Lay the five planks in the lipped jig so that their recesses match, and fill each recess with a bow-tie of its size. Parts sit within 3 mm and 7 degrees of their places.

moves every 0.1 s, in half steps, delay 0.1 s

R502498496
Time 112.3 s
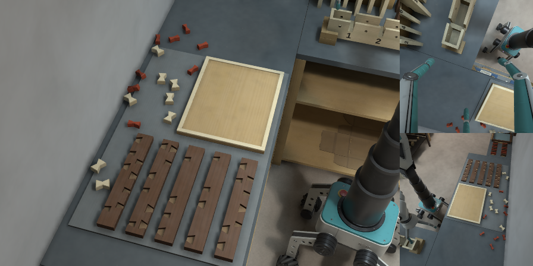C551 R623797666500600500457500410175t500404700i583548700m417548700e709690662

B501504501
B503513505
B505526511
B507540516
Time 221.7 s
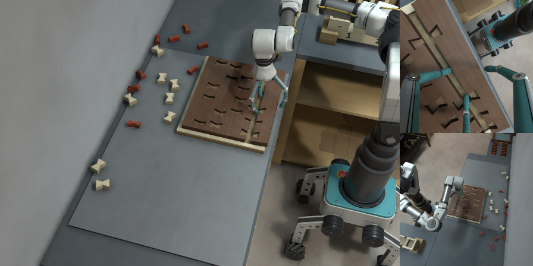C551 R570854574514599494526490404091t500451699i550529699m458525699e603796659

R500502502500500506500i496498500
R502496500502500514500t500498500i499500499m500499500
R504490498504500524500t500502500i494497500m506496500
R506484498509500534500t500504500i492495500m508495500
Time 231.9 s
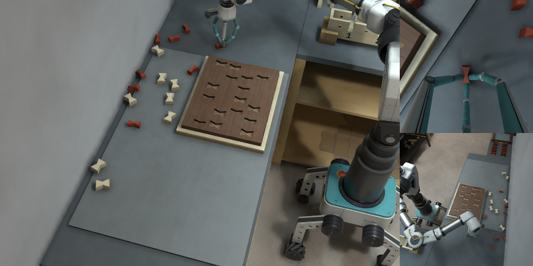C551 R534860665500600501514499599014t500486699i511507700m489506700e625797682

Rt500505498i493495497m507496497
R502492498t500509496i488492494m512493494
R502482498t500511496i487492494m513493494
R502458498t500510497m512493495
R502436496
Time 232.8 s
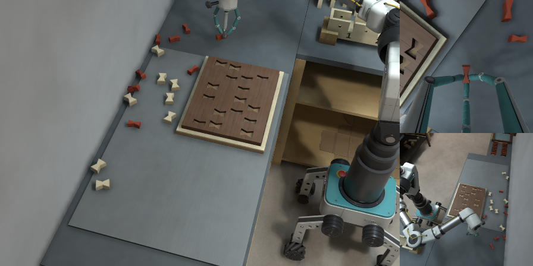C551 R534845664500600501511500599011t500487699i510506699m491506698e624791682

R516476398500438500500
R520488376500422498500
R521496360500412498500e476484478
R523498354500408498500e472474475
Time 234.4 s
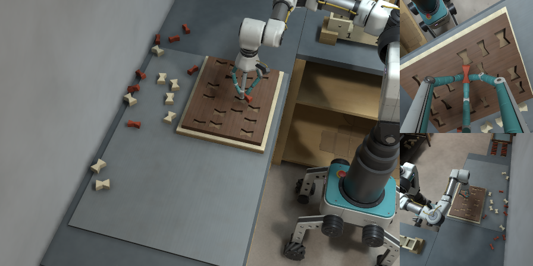C551 R548841571499600500407499464011t500487699i510506699m491506698e598783650

R518508398500434500500
R513514426498454500500
R507520458498474500500
R504524480498488500500
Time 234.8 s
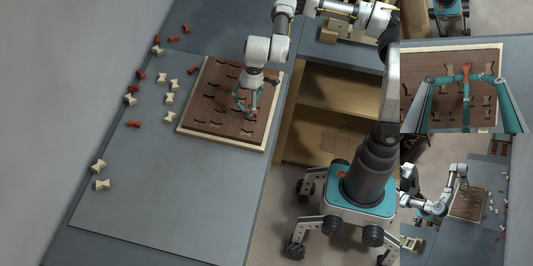C551 R551843554500600500427500432011t500487699i510506699m491506698e592782637

R502520494
R502512498
hold
R502502498i488491495m511493496
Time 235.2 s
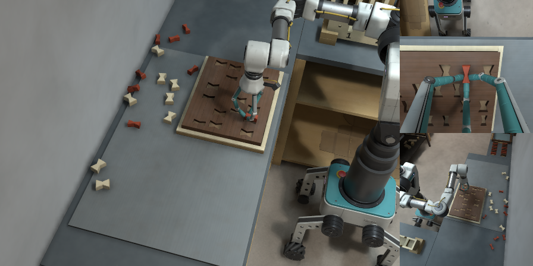C551 R551847553500600499429499430011t500487699i510506699m491506698e591784635

R502500498
R502500498502500500500
hold
hold
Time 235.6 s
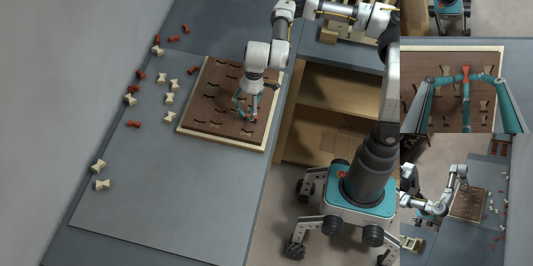C551 R551847553500600499429499430011t500487699i510505699m491505699e591785635

hold
hold
hold
R500498498
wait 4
R500500496500500502500
R498500496
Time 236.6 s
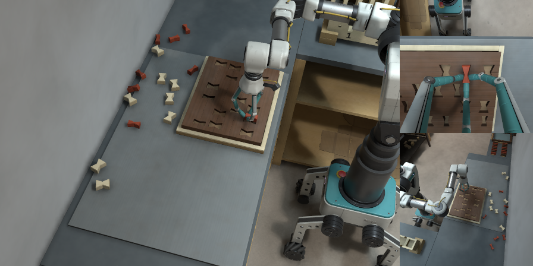C551 R551847553500600500429500430011t500487699i510505699m491505699e591785635

R496502496
R498506496
R500510498
R502508498
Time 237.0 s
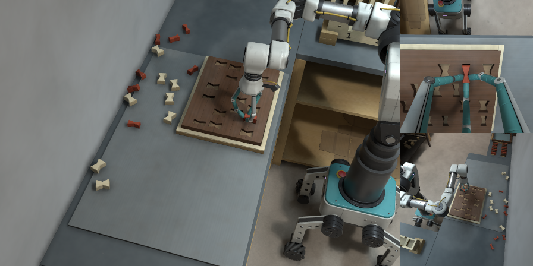C551 R550848553499600500429499430011t500487699i510505699m491505699e591785635

R500504498
R500502498
hold
hold
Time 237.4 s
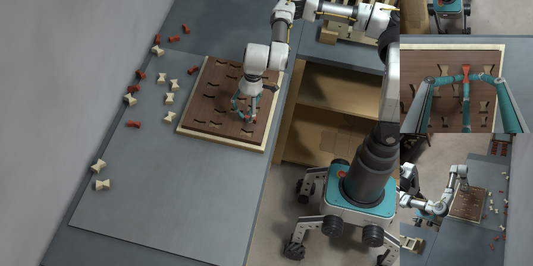C551 R550849553499600500429499430011t500487699i510505699m491505699e591786635

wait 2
Rt500505498i494495497m505497498
Rt500499500i500500501m500500501
Ri501500500m499500500
Rt500499500i501501500m499501500
R502500498t500498500i501501499m498501499
Rt500497500i502501500m498502500
Ri503501500m497501500
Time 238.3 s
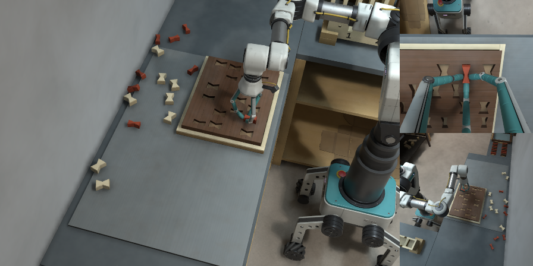C551 R550849553499600500429499430016t500484699i512507699m489506699e591786635

Rt500499500i503502500m496502500
R502494498i503502500
R502490498t500499500m498502500
R502482498t500499501
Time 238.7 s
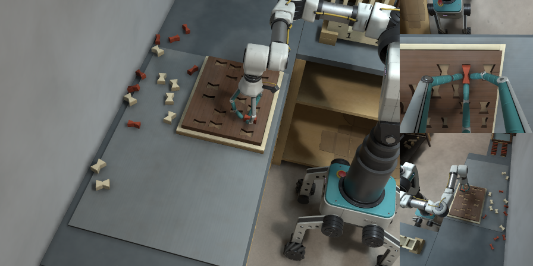C551 R550849553499600500429499430023t500482699i516509699m485508699e591786635

R504474498500494500500m499501501
R510474500500470500500
R522480504502434500500
R528490505502418500500
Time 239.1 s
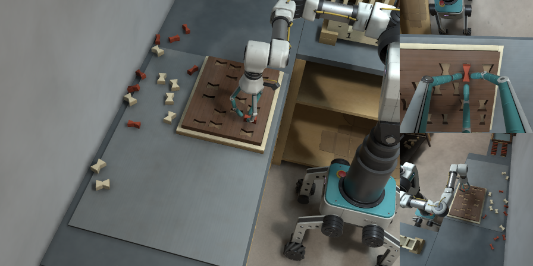C551 R551846553499600500432499426026t500481700i517509699m483510700e591784635

R526498503502426498500e504500512
R516508502500452498500
R508520500500476498500
R504532500i501500501
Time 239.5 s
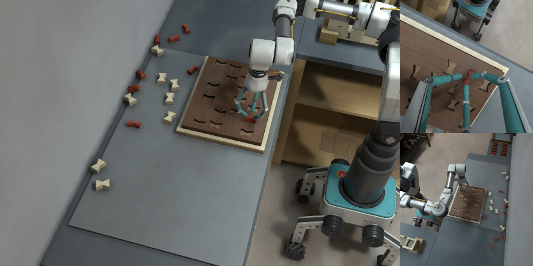C551 R555845554500600500469500405025t500481700i516510699m483510700e592784637

R502546500502498500500
R502552500
R502550500
Ri503502504
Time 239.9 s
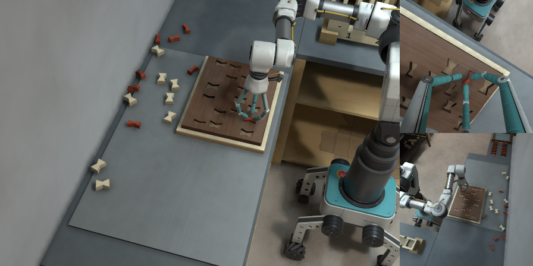C551 R555847553498600499473498404022t500481700i515507697m485507697e592786638

R502544502i504503505m497504504
Ri505505506
Ri507506507m496505506
Ri508507507m495506506
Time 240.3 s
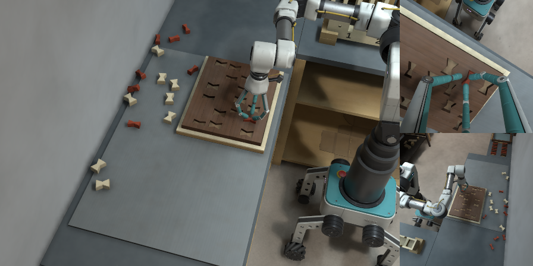C551 R555848553498600499473498404019t500481700i512506696m486507696e592786638

Ri510507508m494507506
Ri511508508m493507506
Ri512509508m492508507
R504542502t500498500i515511508m489510507
R504540502i517511508
R504530502i518512508m487511506
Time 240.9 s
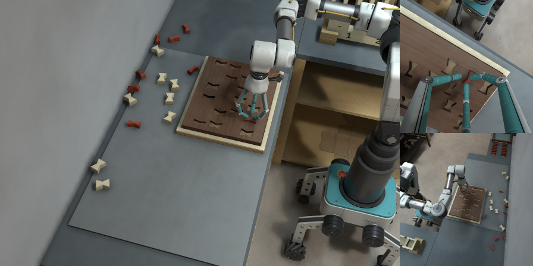C551 R555847554498600499473498404020t500480700i512507697m487508698e592786637

R504512500i520512508m486511506
R504496498i521512507m484511506
R504480496i523511506m484509505
R504474496i520509504m487506503
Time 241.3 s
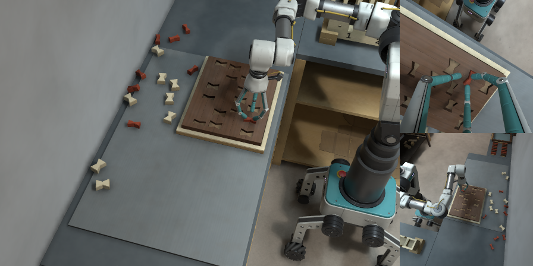C551 R555846554499600500473499404042t500479700i526516704m474518704e592785637

R504472496i506501500m502497498
R504478498i489493496m509493496
Ri486492495m509493496
Ri489494497
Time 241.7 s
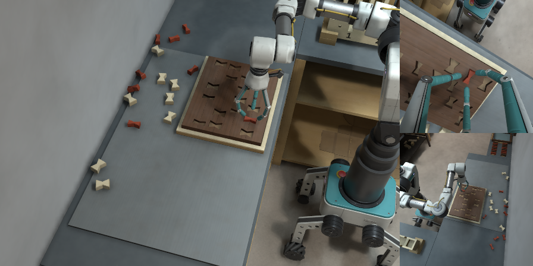C551 R555842554499600500473500404038t500479700i526515702m478513701e592783637

hold
Rm501499500
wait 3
R502502498
hold
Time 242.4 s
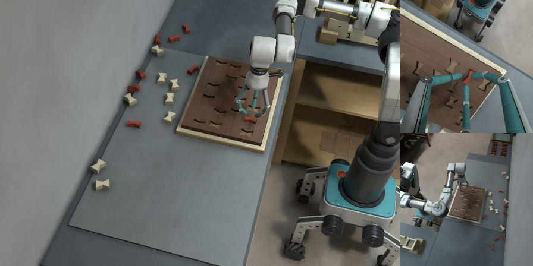C551 R555842554499600500473500404030t500479700i519511700m481510700e592783637

hold
hold
B501500500
B509500500
B524500500
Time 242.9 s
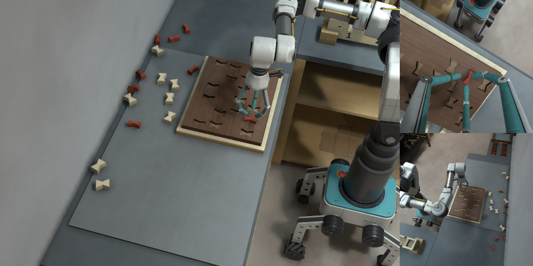C551 R555842554499600500473500404030t500479700i519511700m481510700e592783637

B540500500
B551500500
B555499500
B553499500
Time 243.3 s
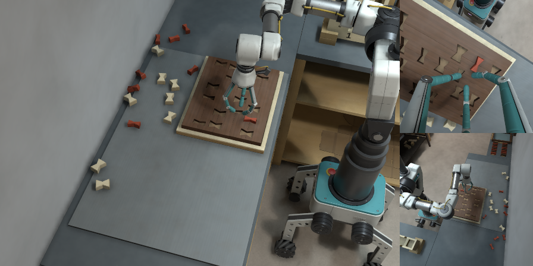C551 R541843558499600500473500404030t500479700i519511700m482510700e578783641

B545500500
B531500500
B514500500
hold
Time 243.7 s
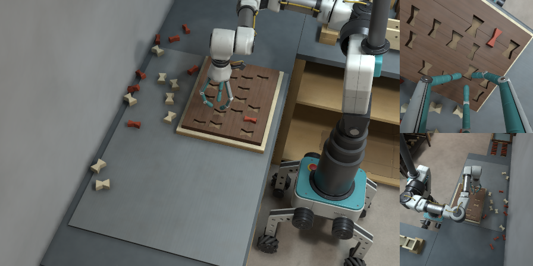C551 R522843563500600500473500404030t500479700i519511700m481510700e559783646

hold
hold
hold
hold
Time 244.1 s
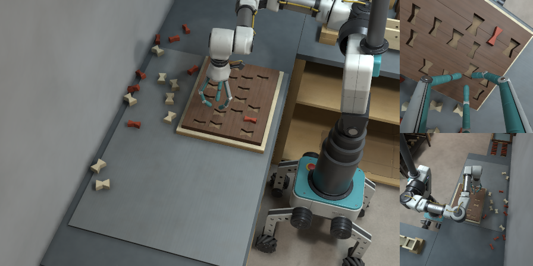C551 R523843563499600500473500404030t500479700i519511700m481510700e560783646

hold
R496498500500502500500t500497500i502502500m497502500
R486500504500508500500
R464500513500520500500
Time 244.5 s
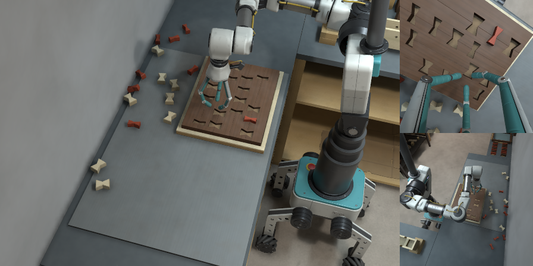C551 R523842563499600500473500404031t500478700i519511700m481511700e560783646

R438500521500532500500
R407500532500546500500
R383502540500558500500
R369502547500566500500
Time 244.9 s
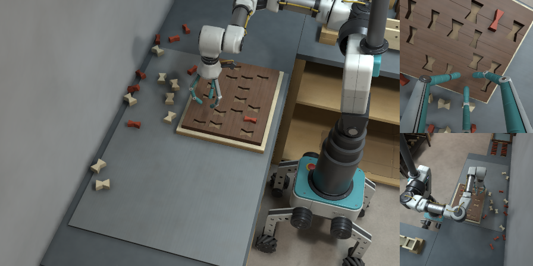C551 R513843567500600500457500410036t500476700i521513700m479512700e559783645

R367502549500566500500e487492450
R379502544502562502500e487490442
R395506538502554502500e489492440
R426516525502538502500
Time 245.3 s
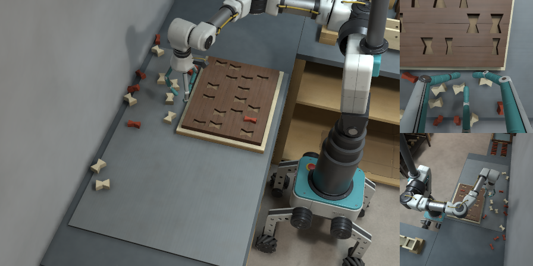C551 R491843575501600500426501433036t500476700i521513700m479512700e557782637

R454526515500524502500
R480532506
R494532502
R500524498
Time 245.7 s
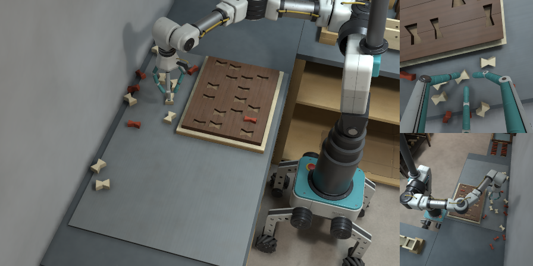C551 R480847579501600500415501448036t500476700i521513700m479512700e556783631

R500514496
hold
hold
hold
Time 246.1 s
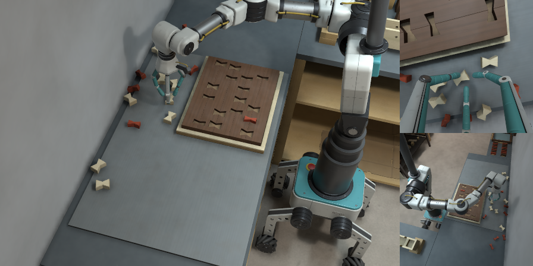C551 R480851579501600500415500448036t500476700i521513700m479512700e556785631

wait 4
R504496498
hold
hold
hold
R502496498
R502494500
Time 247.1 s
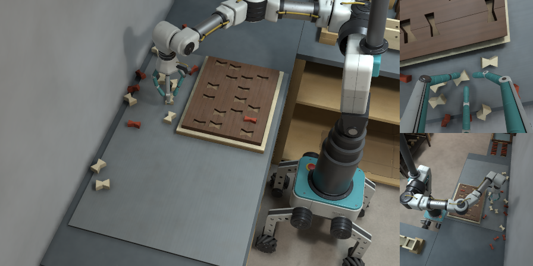C551 R480851579500600500415500448036t500476700i521513700m479512700e556785631

R502492502
R504492504
R506496508500502502500
R508498510
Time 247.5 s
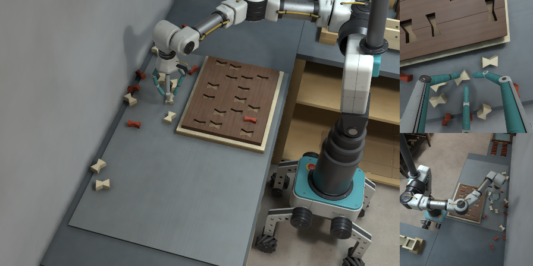C551 R480850580500600500415500448036t500476700i521513700m479512700e556785631

R506502510
R504504504
R502504500
R502504500
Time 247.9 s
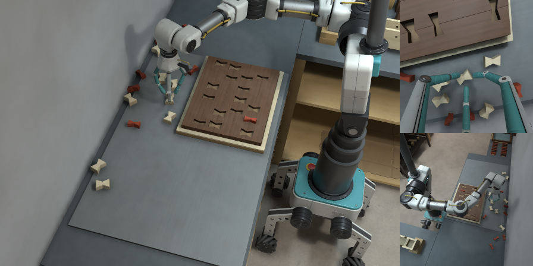C551 R481850581500600500414499448036t500476700i521513700m479512700e556786634

hold
hold
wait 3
R502498496502500500500
R502500496
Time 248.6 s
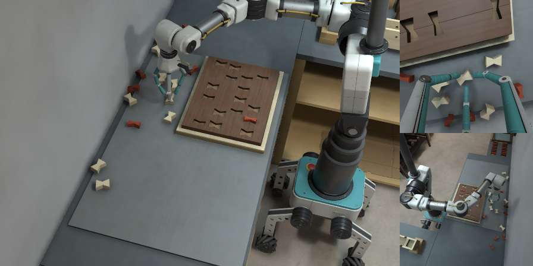C551 R481851582500600500414500448036t500476700i521513700m479512700e557786634

R502508496502502500500
R502516496
R502526496
R502528496t500504500i497497500m503498500
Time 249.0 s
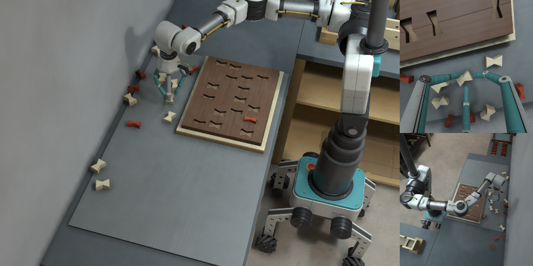C551 R481853581500600501414500449036t500476700i521513700m479512700e556787634

R502524498t500506500i495496500m505497500
R502516498t500506500i495497500
Rt500506500i494497500m505497500
Rt500506500i494497500m505497500
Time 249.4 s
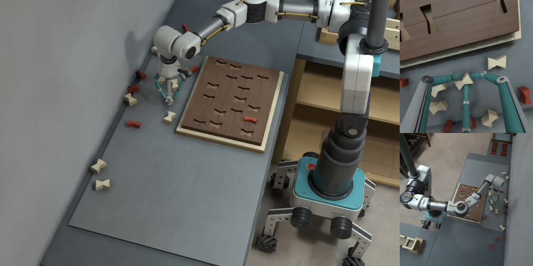C551 R481857581500600501414500449024t500483700i516509700m483509700e556789634

Rt500506500i494497500m505497500
Rt500503499i496498498m503498499
Rt500506497i491494496m509495496
Rt500510496i486491494m514492494
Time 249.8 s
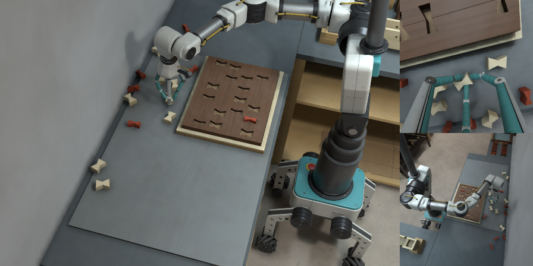C551 R481857581500600501414500449019t500486700i513508701m485508700e556789634

R502492498t500512496i485491494m515492494
R502482498t500511496
R502458498
R504438498m514491495e498464494
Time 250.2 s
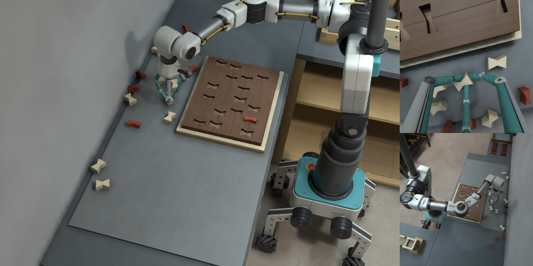C551 R481857581500600501414500449017t500486699i513507700m486508699e556789634

R512424496500496500500
R526422493500490498500
R556442487500476498500
R588462482500462498500
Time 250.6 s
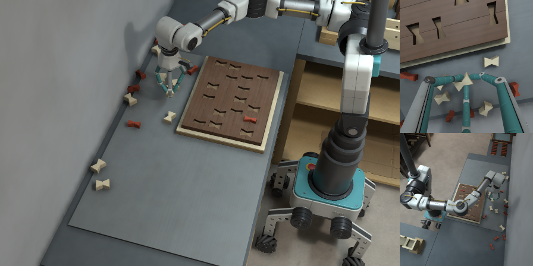C551 R483844581500600501416500446017t500487699i512507700m486508700e557781636

R620484476500446500500e519502572
R640492473500438500500e521504574
R649498469500432498500e523506568
R653500467500432498500
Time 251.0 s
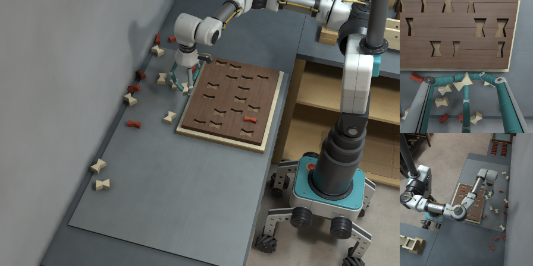C551 R503841577499600501437500423017t500487699i512507700m486508700e561782649

R653500467500430498500
R653498467500430498500
R653498467500430498500
R651498467502432498500e508484518
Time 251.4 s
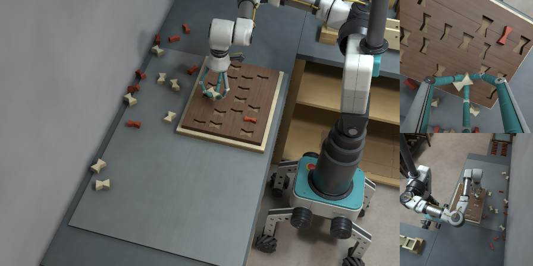C551 R526841572498600500469500405017t500487699i512507700m486508700e563783655

R645500469502434498500e506464508
R633500471502438496500e504466504
R608508478500450496500e502488502
R578516482500466496500e498508498
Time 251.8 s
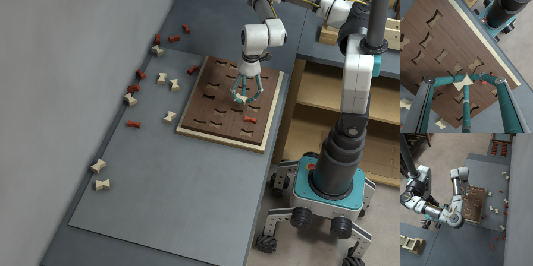C551 R551841567498600501508501400017t500487699i512507700m486508700e564779657

R544522489500480498500
R522524494
R506520496
R502514498
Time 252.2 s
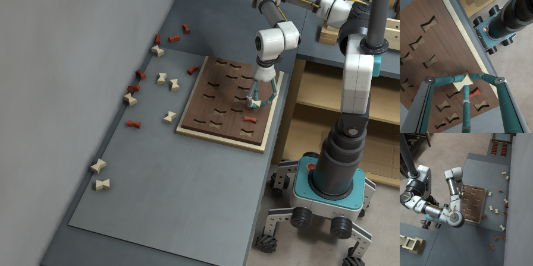C551 R561844565499600501524501403017t500487699i512507700m486508700e564780656

hold
hold
hold
Rt500510497i485492494m514490494
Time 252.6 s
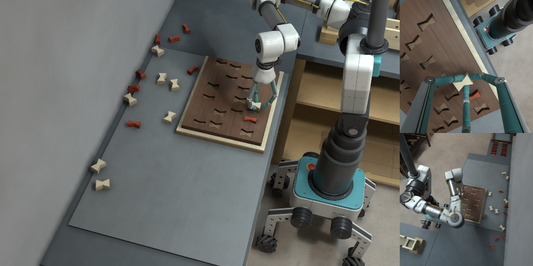C551 R562846565500600500525501403017t500487699i512507700m486508700e564781656

hold
hold
hold
R500498500498502498500
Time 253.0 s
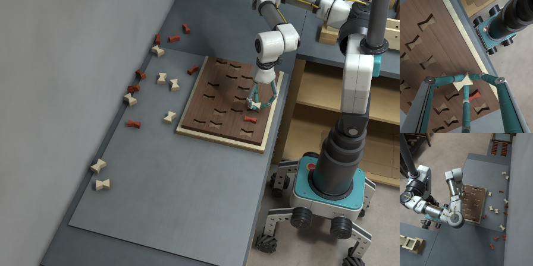C551 R561846565500600500525501403017t500486699i512508700m486508699e564782656

R498500500496502496500
R498506502494502496500
R500512500
R500512500
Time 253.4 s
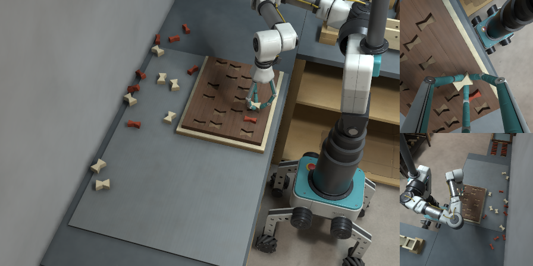C551 R561847566501600498524498403017t500486699i512508700m486508699e564783658

R502510498t500510497m515492494
hold
hold
hold
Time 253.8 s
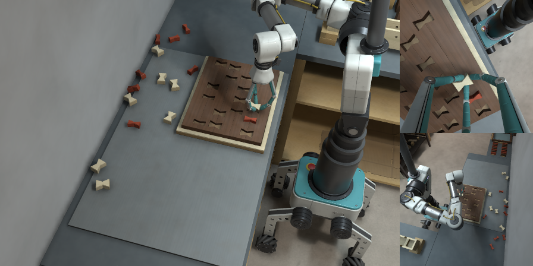C551 R561849566501600498523497403016t500487699i512508700m486508699e565784658

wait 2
R500496498
R500490498
R500486498
R500484498
hold
R502494498
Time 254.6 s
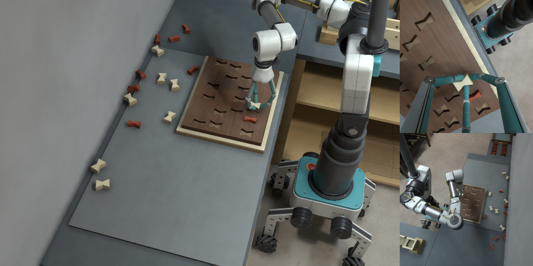C551 R561847566501600497523497403017t500486699i512508700m486508699e565783658

hold
Rt500509497i486490493
hold
hold
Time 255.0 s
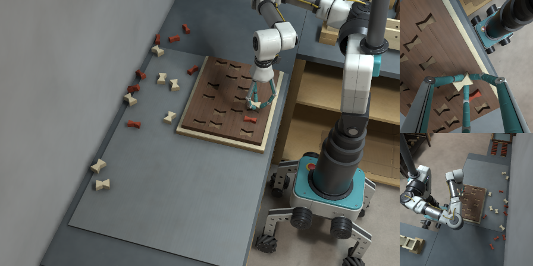C551 R561846566502600497523497403017t500486699i512507699m486508699e565783658

Rt500510497i486492494
hold
hold
R502498496500498500500
R502500496498498498500
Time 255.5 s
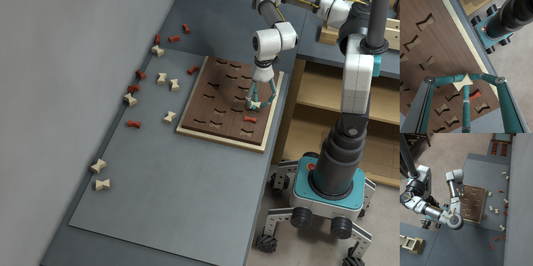C551 R561846566502600497523497403017t500486699i512507699m486508699e565783658

R502506496
R502510498
R502512498
R502510498
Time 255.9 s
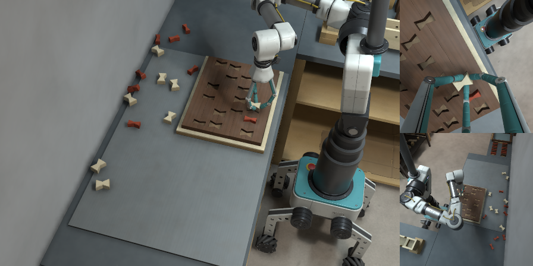C551 R561848566503600496524496403017t500486699i512507699m486508699e565784659

hold
hold
hold
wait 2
Rt500505499i492496498m507495498
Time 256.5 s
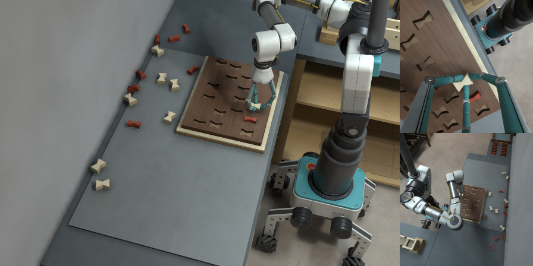C551 R561848566502600496524496403017t500486699i513507699m486508699e565785659

Rt500501500i499500500m500500501
Rt500499500i501500500m499500500
Rt500498500i501501500m499501500
Ri502501499m499501499
Rt500498500m499501500
hold
Rt500498500i501501501
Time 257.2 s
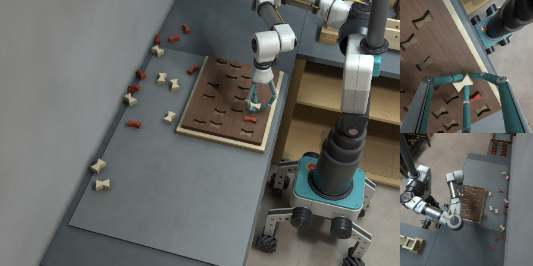C551 R561849566503600496524496403023t500483699i516508699m484510699e565785659

R502496496
R502492496
R502484498500502500500
R500474500500506500500
R496472504502528500500
